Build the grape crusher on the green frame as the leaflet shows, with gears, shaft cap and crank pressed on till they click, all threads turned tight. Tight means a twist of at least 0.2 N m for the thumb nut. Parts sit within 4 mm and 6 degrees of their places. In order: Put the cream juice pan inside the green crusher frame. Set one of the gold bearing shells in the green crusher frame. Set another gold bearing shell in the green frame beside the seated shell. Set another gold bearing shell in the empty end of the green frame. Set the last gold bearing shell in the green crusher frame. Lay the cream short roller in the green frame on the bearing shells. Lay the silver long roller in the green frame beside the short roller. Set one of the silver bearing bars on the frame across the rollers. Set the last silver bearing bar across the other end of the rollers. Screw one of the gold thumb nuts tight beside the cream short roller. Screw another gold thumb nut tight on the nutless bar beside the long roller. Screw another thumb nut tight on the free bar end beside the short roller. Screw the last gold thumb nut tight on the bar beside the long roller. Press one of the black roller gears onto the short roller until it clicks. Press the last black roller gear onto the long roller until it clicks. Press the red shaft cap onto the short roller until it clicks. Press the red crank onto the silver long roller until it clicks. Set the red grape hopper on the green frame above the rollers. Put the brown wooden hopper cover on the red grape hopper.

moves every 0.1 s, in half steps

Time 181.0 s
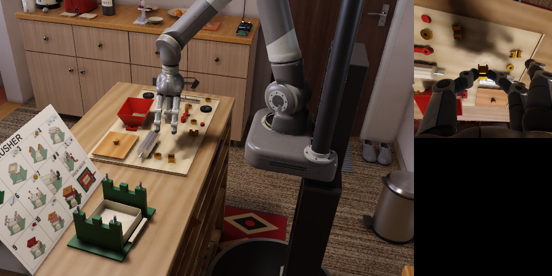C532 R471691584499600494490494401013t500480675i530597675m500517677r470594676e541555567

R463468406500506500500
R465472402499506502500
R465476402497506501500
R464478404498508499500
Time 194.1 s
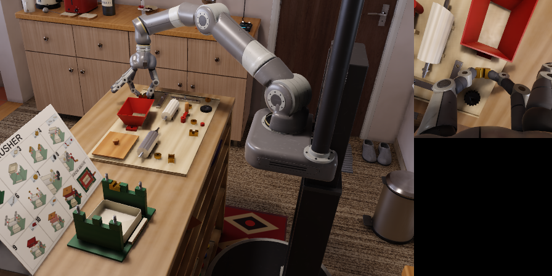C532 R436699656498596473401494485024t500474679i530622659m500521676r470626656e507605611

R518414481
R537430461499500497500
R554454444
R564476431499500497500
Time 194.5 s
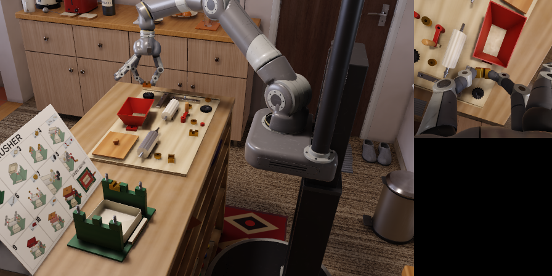C532 R441684650498596474401494485024t500474679i530622659m500521676r470626656e515588604

R569488427499500495500
R571494428
R571500428500500496500
R571502428
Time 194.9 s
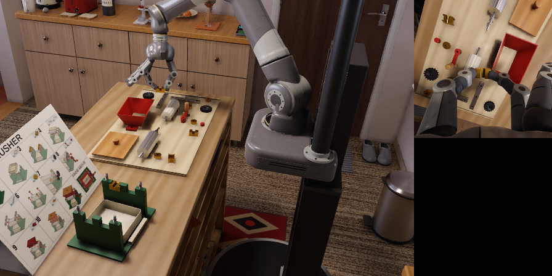C532 R459682633500597474401497485024t500474679i530622659m500521676r470626656e526571593

R569506427498500496500
R569512427499500495500
R568518429
R564526431498498496500
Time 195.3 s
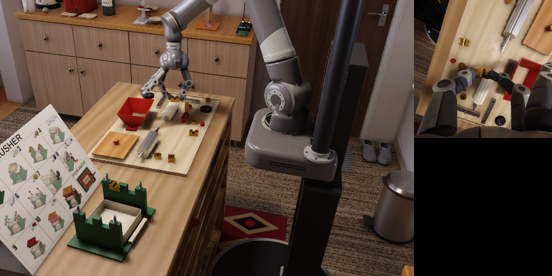C532 R473684619502597474401498486024t500474679i530622659m500521676r470626656e535562582

R551548444498500496500
R536570463499500497500
R507582483
R488584497
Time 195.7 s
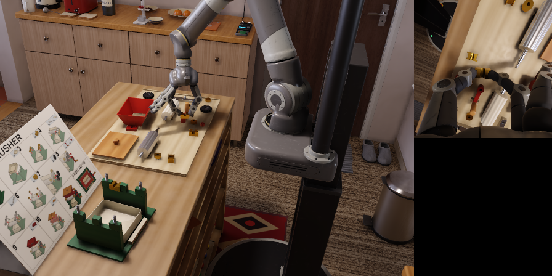C532 R483699608504596474401500485024t500474679i530622659m500521676r470626656e534562583

R480568507
R483548509
R490532506
R497524501
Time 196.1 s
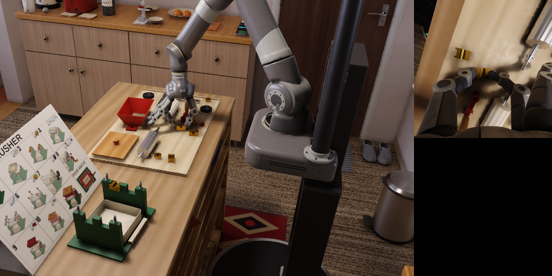C532 R479711609505596473401500485024t500474679i530622659m500521676r470626656e527569589

R500514500
hold
Rt500494497
hold
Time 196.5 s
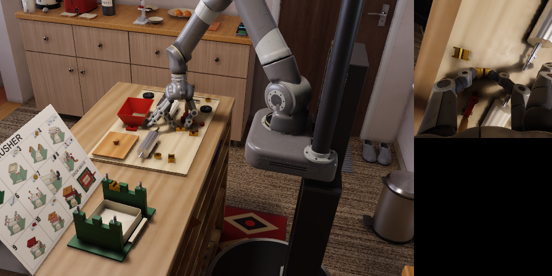C532 R479712609504596474401500485024t500473679i530622659m500520675r470626656e526570590

Rt500496498i500503497m500492497
Rt500503501i500501499m500501500r500501499
Rt500505502i500501500m500506502r500501500
Rt500503502m500506502
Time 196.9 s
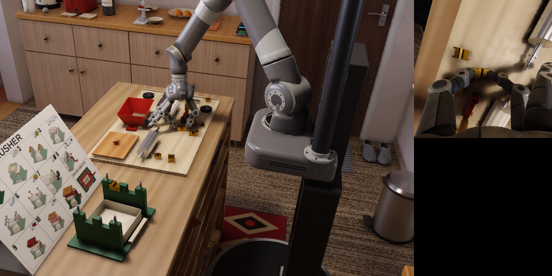C532 R479713609504596474401500485027t500469678i530621660m500519675r470626656e526570590

Rt500501501i500501499m500506501
Rt500499500i500500501m500505500
Rt500490497i500501499m500512501r500499501
Ri500501499m500510502
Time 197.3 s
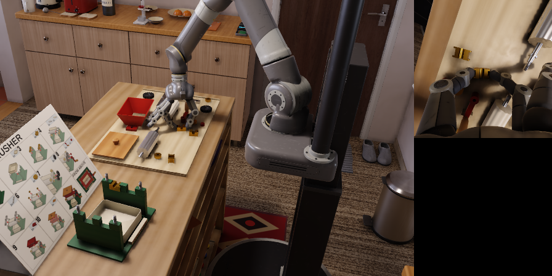C532 R479713609505596474401501485036t500468678i530623659m500527676r470626655e526570590

R500502500t500492497i500502498m500506502
Rt500496497i500504496m500501501r500499501
Rt500502499i500505496
Rt500504500
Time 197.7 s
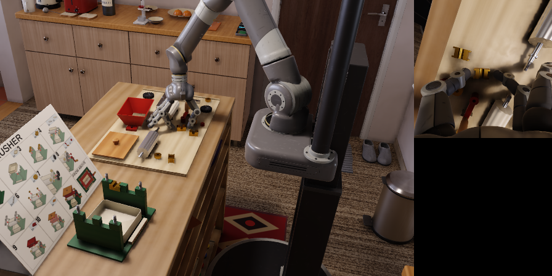C532 R479713609504596474401500485049t500461675i530622660m500533678r470625657e526570590

Ri500503497
hold
hold
R499480506t500503500m500496500
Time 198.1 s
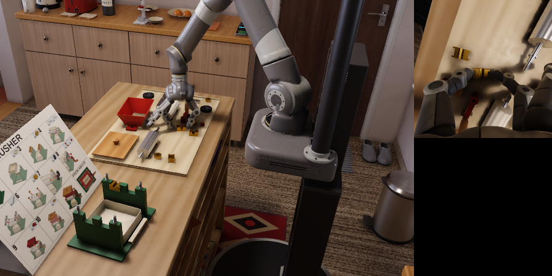C532 R479713609504596474401500485045t500464675i530625657m500533678r470625657e526570590

R498460511500498500500t500504500
R505456508501488503500t500504500m500496500
R510466499503474506500t500504500m500496500
R516480489506460510500t500504500
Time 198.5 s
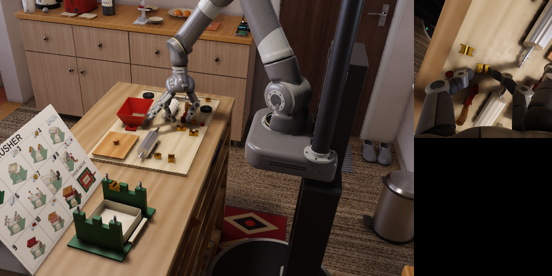C532 R480705611504597475402498478037t500468675i530625657m500529678r470624657e531566587

R521490484505448515500t500501500
R523496481507442516500t500507498i500496504m500488496r500498502
R522498483508442514500t500502500i500500501m500496499r500499500
R520500482507442511500t500509498i500495504m500487496r500497502
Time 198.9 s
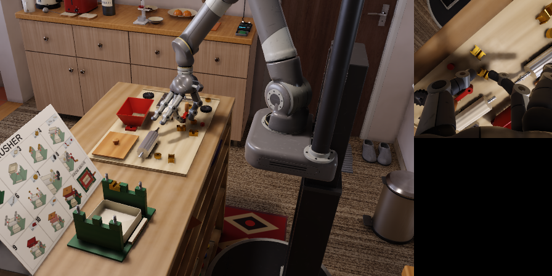C532 R485703607502598482423490437024t500473675i530623658m500520676r470623659e538561583

R517502482507442511500t500500501i500501499m500502502r500501499
R517502482508442510500t500498501i500503497m500507502r500503497
R520502482508444510500i500505496m500509503r500506494
R521506480509444508500i500505496r500505496
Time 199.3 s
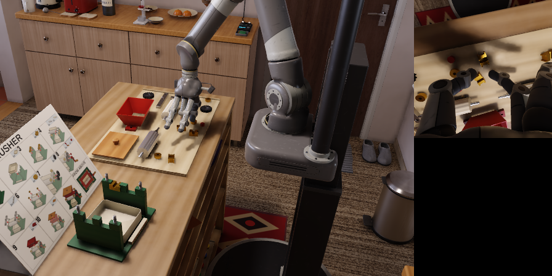C532 R489704603501599488460490409027t500473675i530622660m500524677r470619662e542558580

R520508482508446507500r500503497
R516510484506456506500r500503497
R511510490505472503500r500505496
R505506496502486501500r500505496
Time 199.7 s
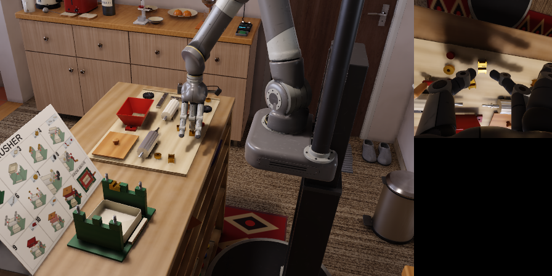C532 R493706600499600494492494400029t500473675i530623658m500525678r470619662e545557577

R501502498500496500500
Rr500503497
Rr500502498
R500504500
